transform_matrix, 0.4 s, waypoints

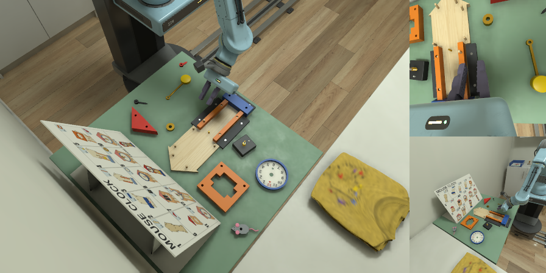R 558 -267 828, 4 -74 -67, -100 -4 -1, 20. Base. Camera 917 -676 1610, -30 35 -89, 74 67 1
matrix: 0.016 -0.999 0.040 0.558 -0.666 -0.041 -0.744 -0.267 0.745 -0.015 -0.666 0.828; gripper: 0.020
base: 0.000 0.000 0.000

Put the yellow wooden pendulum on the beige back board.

matrix: 0.034 -0.998 0.050 0.433 -0.710 -0.059 -0.702 -0.246 0.704 -0.012 -0.710 0.804; gripper: 0.019
